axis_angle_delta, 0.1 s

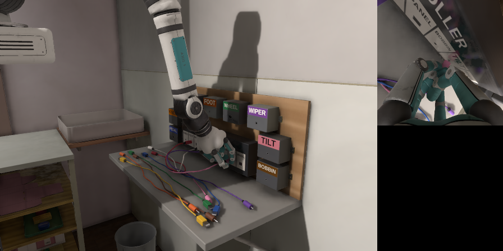R 658 -147 69, 59 -1 -81, -2 -100 0, 14, tips 0 -8 144, -20 6 99, 9 17 150, -11 15 145, 10 2 130. Base. Camera 86 -833 415, 51 83 -24, 85 -53 -2

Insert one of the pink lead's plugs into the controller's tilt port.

position: 0.9 0.1 0.1; rotation: 0.29 -0.96 0.00 0.5; gripper: 0.0; thumb: 0.0 0.9 -0.6; middle: 0.1 -0.7 -0.2; ring: 0.7 -0.8 -0.5; little: -0.1 0.1 0.0
base: 0.0 0.0 0.0
